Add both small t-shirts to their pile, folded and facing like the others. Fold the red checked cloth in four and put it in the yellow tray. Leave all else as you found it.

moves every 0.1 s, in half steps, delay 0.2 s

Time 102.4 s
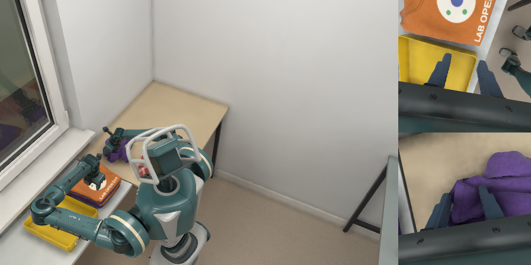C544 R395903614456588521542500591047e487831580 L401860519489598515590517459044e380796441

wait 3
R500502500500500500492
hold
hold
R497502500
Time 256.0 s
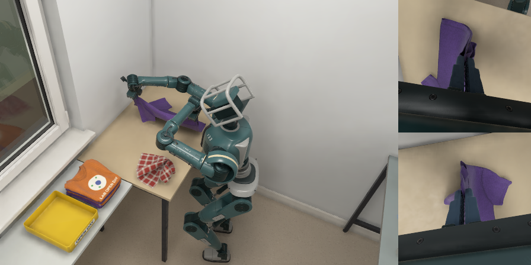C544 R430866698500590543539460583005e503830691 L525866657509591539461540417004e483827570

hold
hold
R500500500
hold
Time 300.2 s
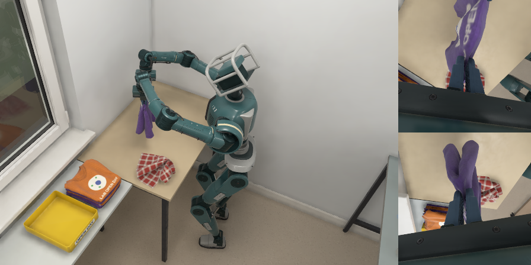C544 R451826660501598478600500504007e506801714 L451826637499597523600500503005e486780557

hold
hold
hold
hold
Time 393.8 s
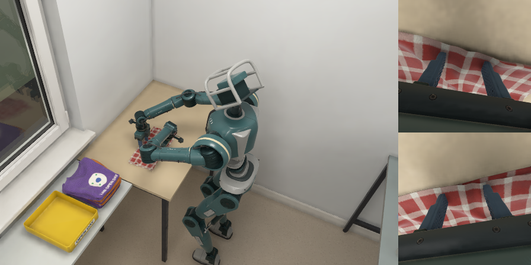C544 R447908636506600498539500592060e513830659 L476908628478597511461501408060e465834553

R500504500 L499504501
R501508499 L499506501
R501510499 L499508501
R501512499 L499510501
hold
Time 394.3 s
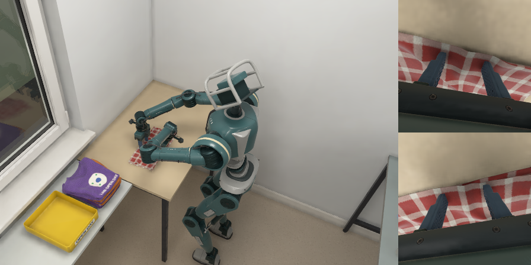C544 R447909636506600497539500592060e513831658 L476908628478597511461501408060e465835553

hold
hold
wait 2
R503510500500500497497 L497508500500500497497
hold
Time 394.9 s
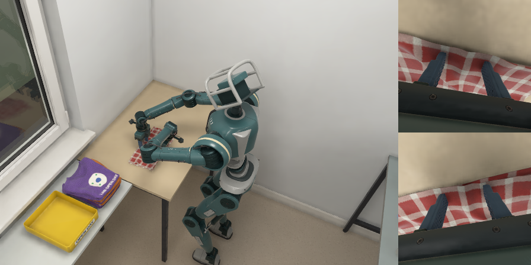C544 R447909635505600497539501592060e513831658 L476909628477597510461501408060e465835553

hold
hold
R501510501501500499497 L499510499500500500496
hold
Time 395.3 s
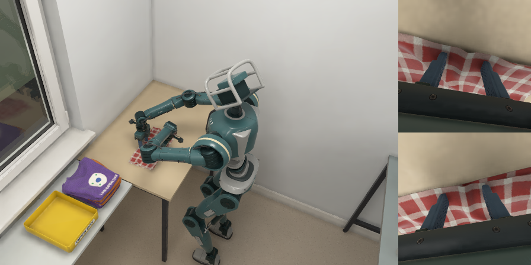C544 R447909635505600497539501592057e513831658 L476909628478597510461501408057e465835553

R501510501501500499496 L500510500500500500496
hold
R503512503500500497496 L499510499501500499496
hold
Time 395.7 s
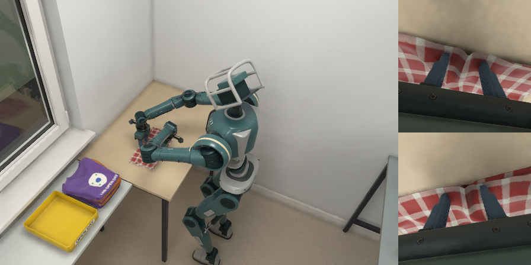C544 R447909635505600497539501592050e513831658 L476909628477597510461500408050e465835554

R504510502501500499496 L499510499499500499496
L499510499499500499500
R501512501500500497496 L500510500501500499496
hold
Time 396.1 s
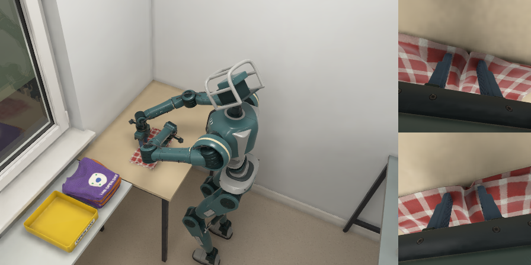C544 R447909635505600497539501592043e513831658 L476909628477597510461500408042e465835553

R504510502500500497496 L499510499500500500496
hold
R503512503501500499496 L500510500499500499496
hold
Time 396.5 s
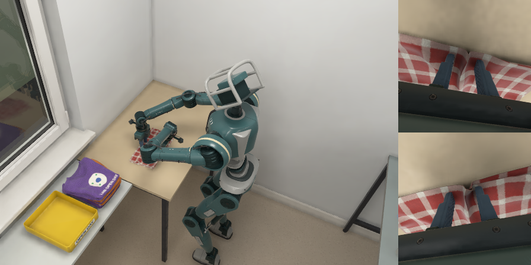C544 R447909635505600497539501592036e513831658 L476909628477597511461501408035e465835553

R501510501501500499496 L500510500501500499496
hold
R503512503499500499496 L499510499499500499496
L499510499499500499500
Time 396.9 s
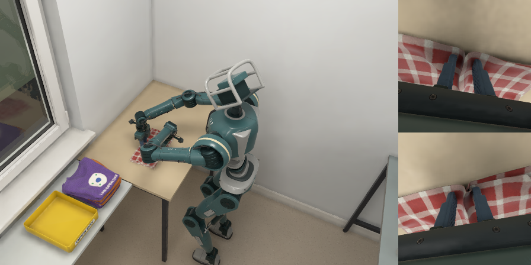C544 R447909635505600497539501592028e513831658 L476909628477597511461501408027e465835553

R504510502500500497496 L499510499500500500496
L499510499
R503512500501500499495 L499510499500500497496
hold
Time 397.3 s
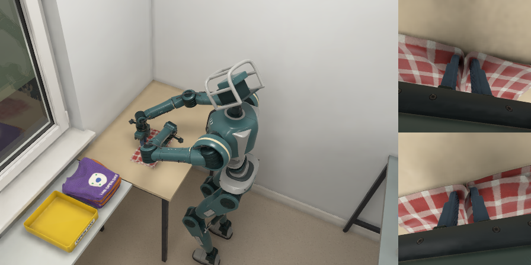C544 R447909635505600497539501592021e513831658 L476909628477597511461501408020e465835553

R501510501500500497496 L499510499500500500496
hold
R503512503500500500494 L500510500499500499494
R503512503500500500494 L500510500499500499494
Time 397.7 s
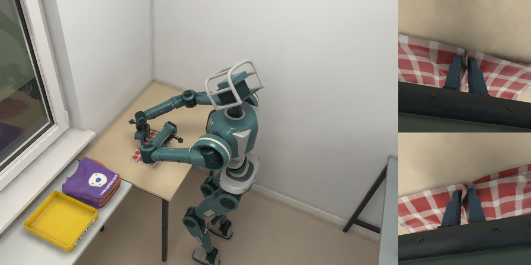C544 R447909635505600497539501592013e513831658 L475909628478597511460501408013e465835553

hold
R501510501 L499510499500500500495
hold
hold
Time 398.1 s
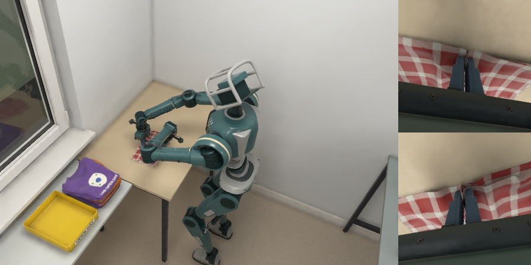C544 R447909635505600497539501592005e513831658 L476909628477597511460501408004e465835553

R501512501 L499512499
hold
hold
L500510497
hold
R501510501 L499512499
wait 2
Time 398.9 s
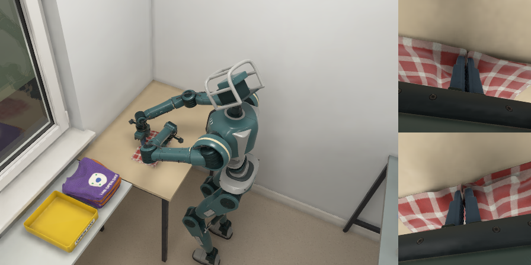C544 R447909635505600497539501592005e513831658 L476909628477597511460501408003e465835553

L499510499
R501512501
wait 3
R501510501
L499512499
hold
R501512501
L500510497
hold
L499512499
hold
R501510501
L499510499
hold
R501512501
hold
hold
R501510501
L499512499
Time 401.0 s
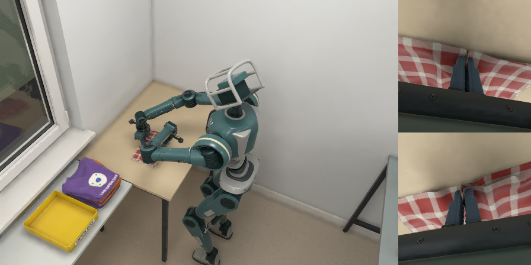C544 R447909635505600497539501592005e513831658 L476909628477597511460501408003e465835553

R501512501
hold
L499510499
hold
hold
R501510501
hold
L499512499
hold
R501512501 L500510497
hold
hold
L499512499
hold
R501510501
L499510499
R501512501
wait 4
R501496501 L499496499
R501480501 L499482499
R501468501 L500468500
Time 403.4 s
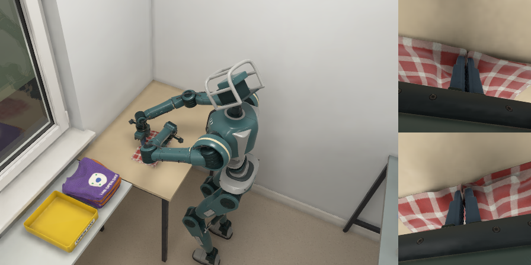C544 R447909635505600497539501592005e513831658 L476908628477597511460501408003e465835553

R501462499500500500495 L501462499
R500464500 L500464500
R499466501 L499466501
R500466500 L499466501
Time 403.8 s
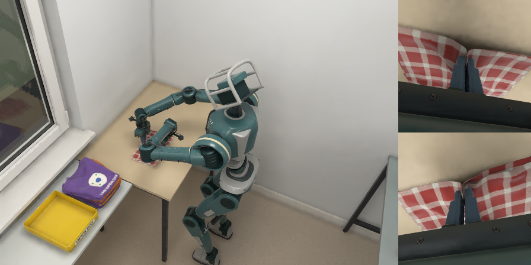C544 R448902635506600497539501592004e513827661 L475902628477597511460501408003e464832553

R500466500 L500468500
R500480500 L500480500
R500494500
hold
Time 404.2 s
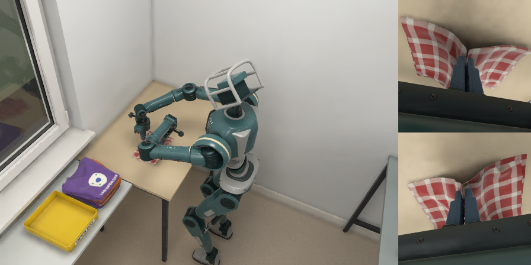C544 R448895636506600497538500592004e513823664 L475895628477597511460501408003e463828552

hold
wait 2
R500474500 L500474500
R500446500 L500446500
R500434500 L500434500
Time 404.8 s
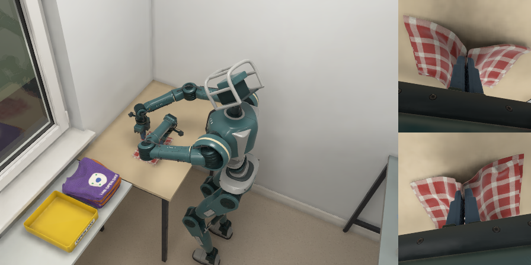C544 R448895635506600497539500592004e513822664 L475894628478597510461501408003e463828552

R500440500 L501440499
R499444501 L500444500
R500446500 L500446500
R500448500 L500448500
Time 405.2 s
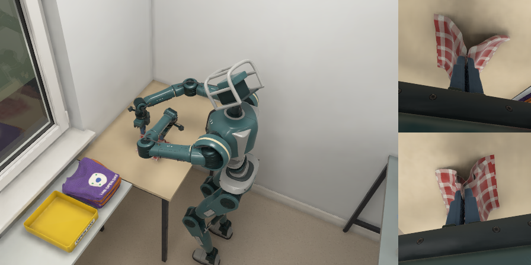C544 R448882636506600497538500592004e513815666 L475882628477597511460501408003e462822551

R500452500500502500500 L500452500e497470497
R501456501500512500500 L499456499500510500500e497468494
R503458506500522500500 L496458496500522500500
R505460509500528500500 L495462491499528499500
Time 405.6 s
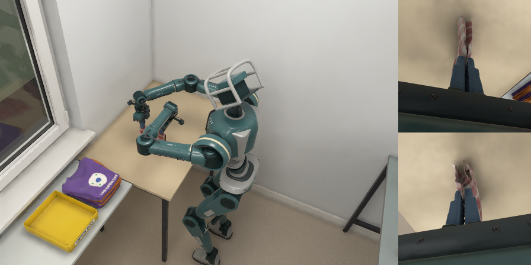C544 R447872636506600497539500592004e514809667 L475872628477597511460501408003e462816551

R506462513500530500500 L492464488500528497500
R508466515500528500500 L491466487501528499500
R509470513500528500500 L491468484500530500500
R509472513499530499500 L491472484500530500500
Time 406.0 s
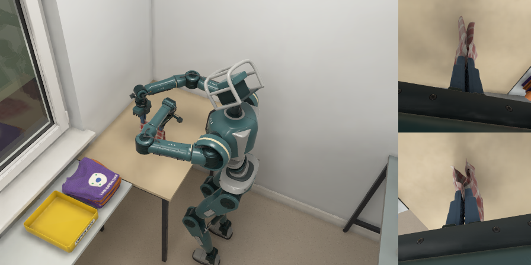C544 R448863637505600497553500585004e515805670 L475863627480597514446501416003e461811547

R511474512499530499500 L491474490500528500500
R511476512500530500500 L489476491500528500500
R511478509500528500500 L489478491500528500500
R511480509500528500500 L489480491500530500500
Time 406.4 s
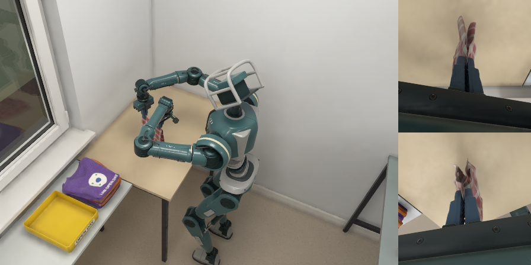C544 R450856640505600495570500571004e517801674 L472856623484597518429501429003e460809541

R511482509500528500500 L488482492500530500500
R512482508500530500500 L488482492500528500500
R512482508500530500500 L488484492500528500500
R512484505500528500500 L488484492500528500500
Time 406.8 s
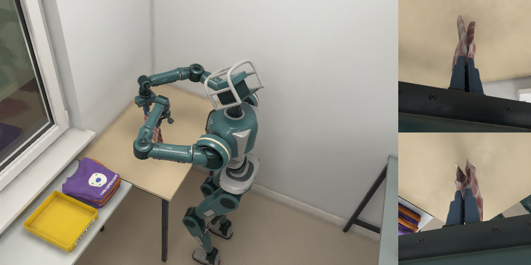C544 R453852642503600494584500555004e520798677 L470851622488597521416501446003e460808536

R512486505500528500500 L488486495500530500500
R514488504500528500500 L488486495500530500500
R512488505500530500500 L486488496500528500500
R514488504500530500500 L486488496500528500500
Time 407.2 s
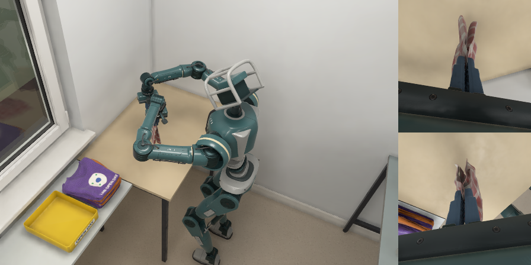C544 R456848644502600494594500533004e522796681 L467847620493597524405501468003e460807533

R514488504500528500500 L486490496500528500500
R514490504500528500500 L485490498500528500500
R514490501499528499500 L486492499500530500500
R516492499499528499500 L487492501500530500500
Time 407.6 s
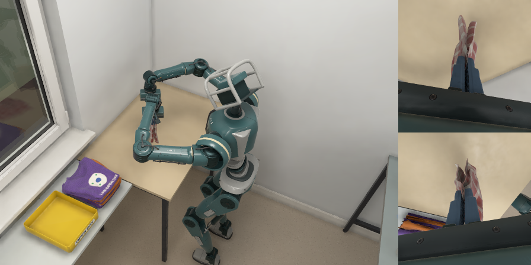C544 R458845645501600494599500514004e525793684 L464845619498597525401501487003e460807532

R514492501500530500500 L486492502500528500500
R513494499500530500500 L487492504500528500500
R513494499500528500500 L487494504500528500500
R514494498500528500500 L486496502500528500500
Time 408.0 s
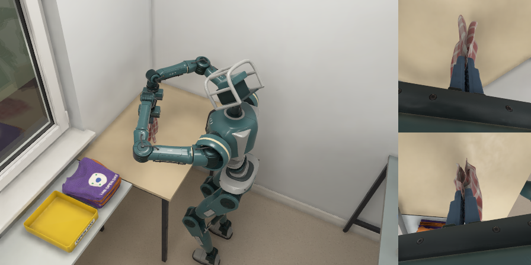C544 R462843645499600494599500490004e528792686 L461843619504597524401501511003e460808532

R513494496500528500500e514482506 L484496503500530500500
R513496496500530500500e510486505 L486496505500530500500
R513496496500528500500e511490506 L487496506500526500500
R507498499499516501500 L491498505500516500500
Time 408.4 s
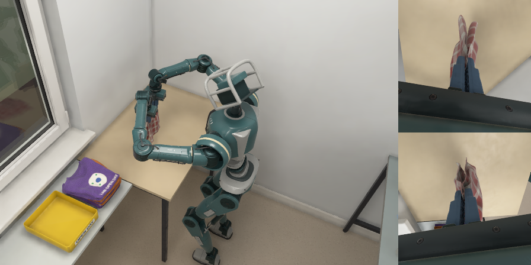C544 R465842644498600494595500469004e530789688 L458842620509597523405501532003e460808535

hold
hold
hold
hold
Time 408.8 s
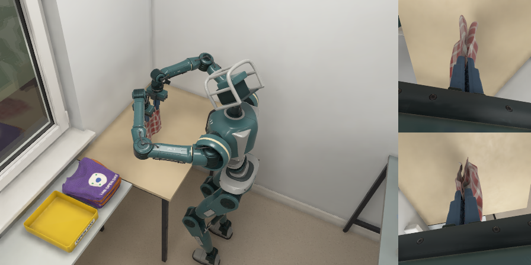C544 R466841644497600494590500457004e532788689 L456841621512597521410501544003e460808537

hold
hold
hold
hold
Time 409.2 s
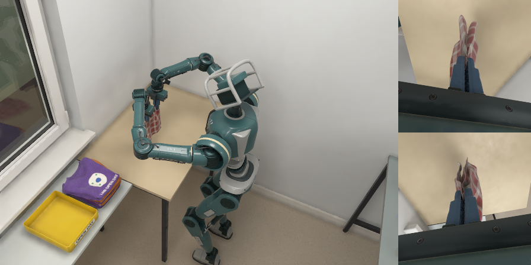C544 R466841644497600494590500457004e532788689 L456841621512597522410501544003e460808537

hold
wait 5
B499502498
B496506494
B493512487
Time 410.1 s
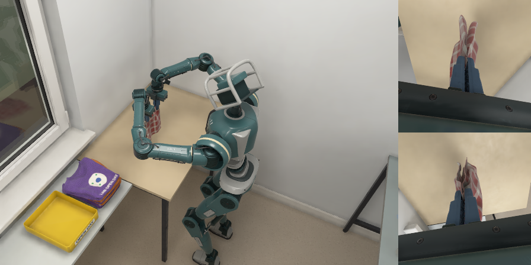C544 R466841644497600494590500457004e532788689 L456841621512597521410501544003e460808537

B489519480
B486524473
R500500497 B484529468
B482532465
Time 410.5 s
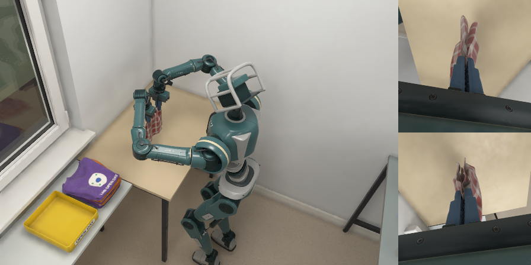C544 R470841642497600494588500453004e536788685 L458842619513597521412501548003e459808535

B480535462
B480536461
B480535461
B481533463
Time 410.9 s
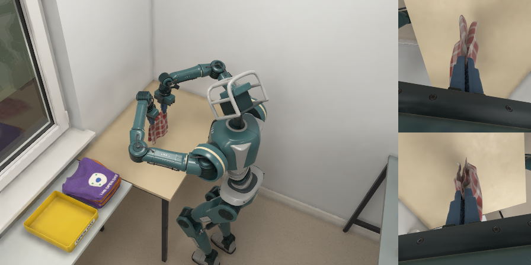C544 R477841637496600494583500445004e548788672 L463842616515597520417501556003e456808532

L500500500 B482531465
B485528469
B487523475
B490517481
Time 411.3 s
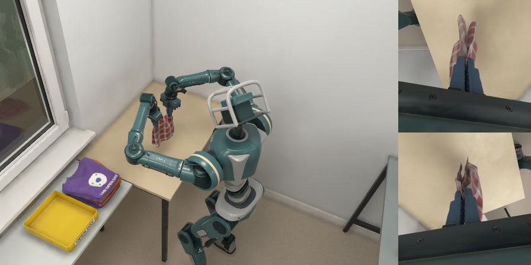C544 R486841630495600495576500435004e559788658 L470841610517597518425501566003e452808529

B494511488
B497505495
B499503500
B498506502
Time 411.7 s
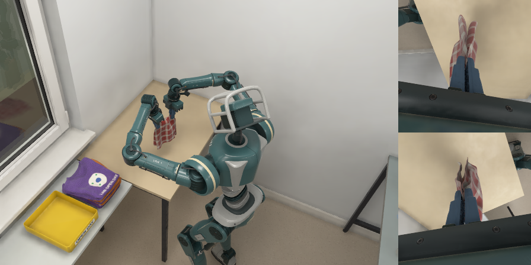C544 R489841627495600495572500431004e564788649 L472841608518597517428501570003e449808527

B497513504
B495519506
B493524507
B492528508
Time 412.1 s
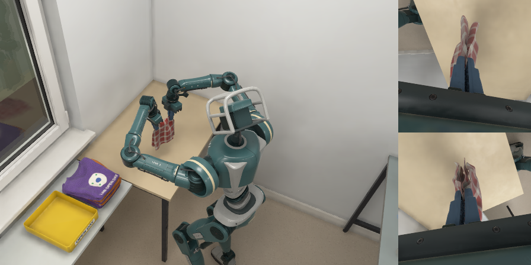C544 R487841624495600495573500431004e563788646 L470841605518597517428501569003e448808524

B491531509
B490533510
B490535511
B490536511
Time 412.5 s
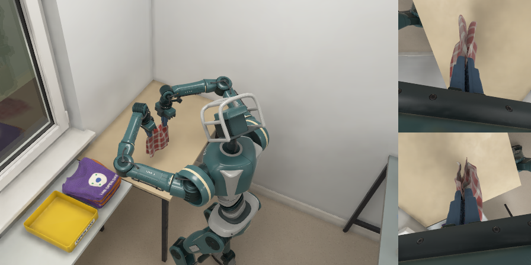C544 R479841611495600495574500433004e554788635 L463841592517597517426501567003e443808510

B490536511
B490535511
B491532510
B491530509
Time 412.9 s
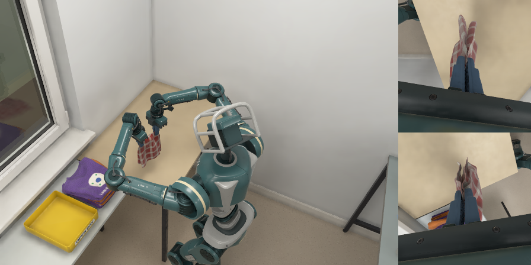C544 R468841591496600495577500436004e544788620 L452841571517597518424501565003e437808491

B492526508
B494522507
B495518506
B496513504
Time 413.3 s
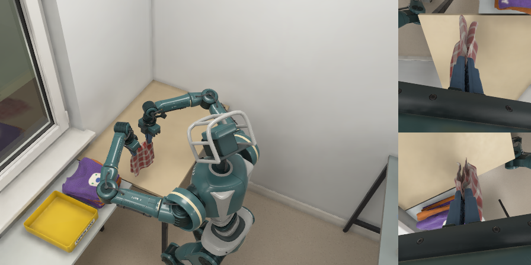C544 R461841577496600495579500438004e535788607 L446841556516597519422501563003e432808475

B498507502
B500503501
B501505502
B502512503
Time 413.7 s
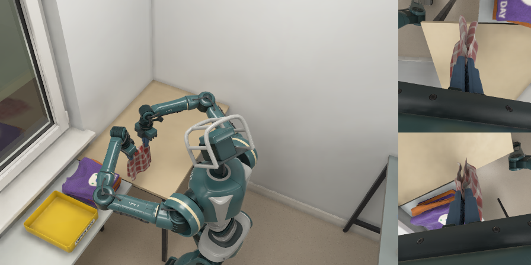C544 R458841571496600495579500439004e531788601 L443841550516597519421501562003e430808468

B502519505
L497500498501500498500 B503525507
B504529508
B504532509
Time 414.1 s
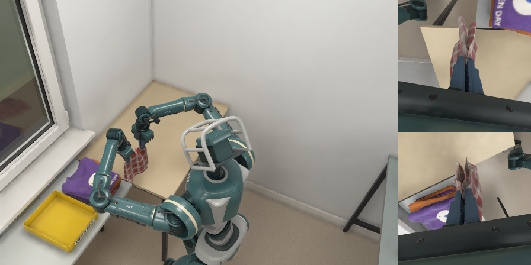C544 R454841567496600494580500440004e527788598 L439841547516597519421501561003e427808464

B504534510
B504534510
B504533509
B504531508
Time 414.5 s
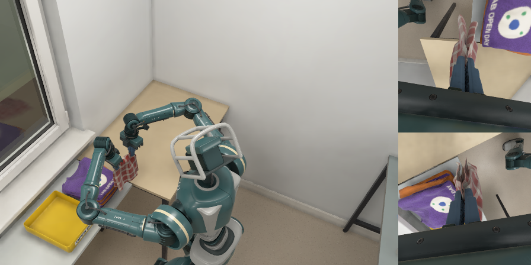C544 R441841553496600494582500442004e515788588 L427841532516597519419501559003e418808450

B504527508
B503522506
B502516505
B501510503
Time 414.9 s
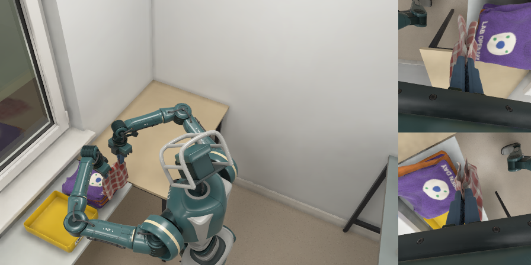C544 R431841542496600495583500444004e503788577 L417841521515597520418501557003e409808437

B501505502
B503504502
B506509505
B509517509
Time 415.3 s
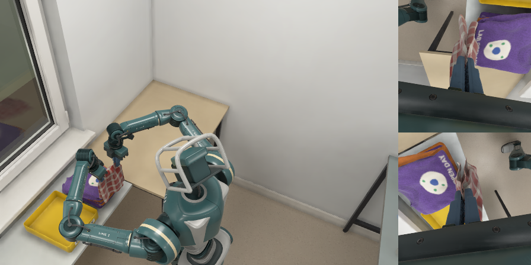C544 R427841537496600494583500445004e498788572 L413841516515597520417501556003e406808432

R497500497501500498500 B513524513
B516529516
B518532517
B519534518
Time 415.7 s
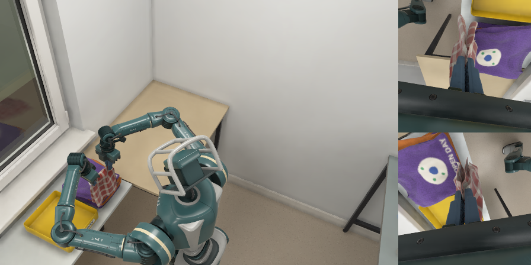C544 R417841530496600495585500447004e489788568 L404841508514597520415501553003e400808426

B519534519
B518534519
B517531517
B515528515
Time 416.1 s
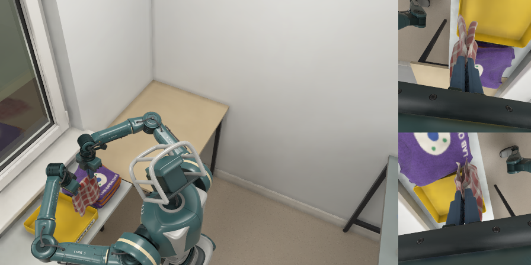C544 R401841518497600494587500451004e468788558 L389841495514597521413502549003e388808411

B513523513
B510518510
B506511506
hold
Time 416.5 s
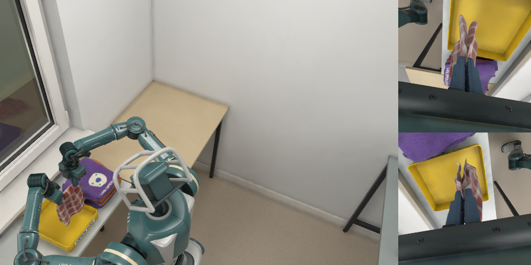C544 R384841504497600494590500456004e451788549 L374841481513597522411502545003e378808398

hold
hold
hold
hold
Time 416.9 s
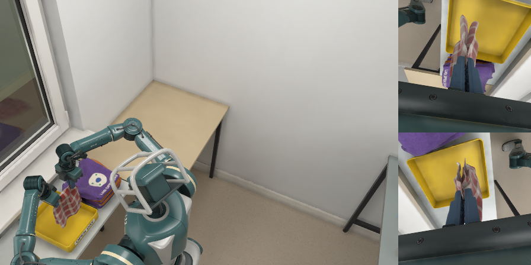C544 R383841502497600494590500457004e448788546 L372841479512597522410502544003e376808395

hold
hold
hold
hold
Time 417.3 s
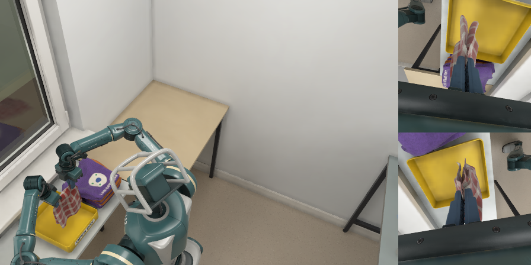C544 R383841502497600494590500456004e448788546 L372841479512597522410501544003e376808395

hold
hold
hold
hold
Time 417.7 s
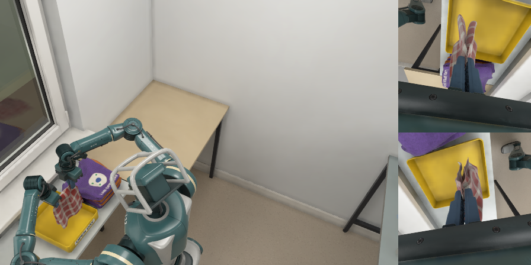C544 R383841502497600494590500457004e448788546 L372841479512597522410501544003e376808395

hold
hold
hold
hold
